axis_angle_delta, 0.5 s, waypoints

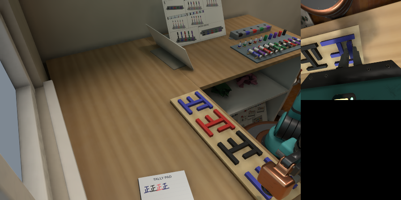R 22 492 61, 0 0 -100, -93 36 0, 13. Base. Camera 92 987 644, 51 -56 -66, -74 -67 -1

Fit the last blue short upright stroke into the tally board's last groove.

position: 0.1 0.0 -1.2; gripper: 0.0
base: 0.0 0.0 0.0
